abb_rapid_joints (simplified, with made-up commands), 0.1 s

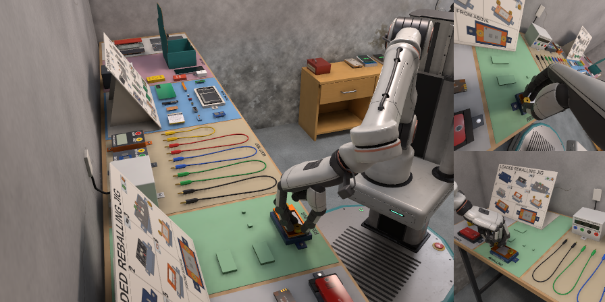R joints -18 16 92 -67 94 77, 625 35 49, 1 -1 -100, 22 -98 1, 13, tips 21 50 176, 33 84 178, 9 84 178, -14 58 81, -31 59 73. Torso joints 278. Base. Camera 1254 452 721, -59 -61 -53, -70 71 -4
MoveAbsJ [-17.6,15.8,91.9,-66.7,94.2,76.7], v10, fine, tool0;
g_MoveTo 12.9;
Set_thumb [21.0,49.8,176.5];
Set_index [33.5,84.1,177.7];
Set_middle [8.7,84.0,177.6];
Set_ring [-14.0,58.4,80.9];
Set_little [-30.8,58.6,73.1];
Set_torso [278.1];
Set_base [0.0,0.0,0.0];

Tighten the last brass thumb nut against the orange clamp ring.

MoveAbsJ [-17.6,19.4,87.1,-68.6,102.5,79.2], v200, fine, tool0;
g_MoveTo 0.0;
Set_thumb [24.6,78.7,165.5];
Set_index [31.0,71.2,172.8];
Set_middle [8.3,71.0,171.6];
Set_ring [-14.8,60.0,79.5];
Set_little [-30.8,59.6,72.1];
Set_base [-0.2,-0.1,0.0];
